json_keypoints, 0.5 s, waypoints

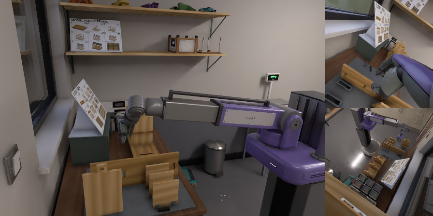R 784 -136 310, 15 -3 -99, 4 -100 4, 30, tips 15 25 122, 21 70 123, 4 70 123, -12 70 119, -28 72 108. Base. Camera 863 775 757, -27 -91 -31, -96 27 3
{"arm": {"points": [766.3, -132.2, 428.7, 782.7, -111.2, 309.1, 784.9, -161.2, 311.1], "thumb": [14.8, 24.7, 121.9], "index": [20.7, 69.9, 122.8], "middle": [4.2, 69.7, 122.9], "ring": [-12.2, 70.2, 119.2], "little": [-27.7, 72.3, 107.9]}, "base": [0.0, 0.0, 0.000]}

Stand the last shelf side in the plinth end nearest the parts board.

{"arm": {"points": [832.6, 1.9, 416.9, 876.8, 28.2, 305.6, 877.8, -22.0, 305.4], "thumb": [15.0, 23.9, 121.7], "index": [20.7, 70.8, 122.4], "middle": [4.2, 69.4, 122.5], "little": [-27.1, 72.5, 108.1]}, "base": [0.0, 0.1, 0.000]}
